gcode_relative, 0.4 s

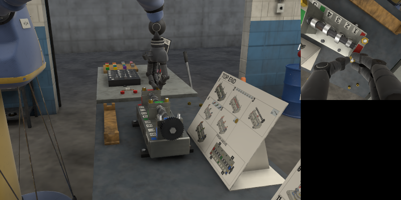R 732 -117 181, 1 0 -100, -51 86 0, 2, tips 0 -13 176, 15 11 177, -15 12 177. Base. Camera 561 -1335 513, 10 94 -31, 99 -11 -2

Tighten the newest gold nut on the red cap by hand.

G91 G1 X-3.2 Y-0.8 Z-0.8 A0.1 B0.4 C-41.3 S0.0
M100 (thumb) 0.0 -1.1 -0.1
M100 (middle) 0.0 1.3 0.7
